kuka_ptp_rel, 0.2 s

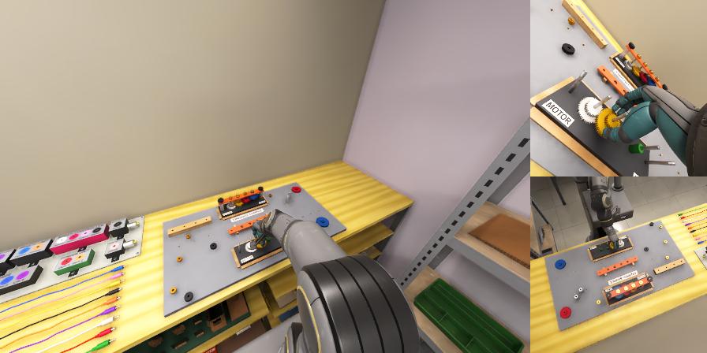R joints 29 -10 15 138 37 18 -46, 413 -40 61, 0 0 -100, 100 2 0, 32, tips 13 17 105, 20 61 106, 6 62 106. Torso joints 508. Base. Camera 20 121 625, 76 -35 -55, -42 -91 0

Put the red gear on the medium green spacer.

PTP_REL {A1 1.13, A2 -1.67, A3 0.88, A4 -1.01, A5 -2.48, A6 2.46, A7 2.92}
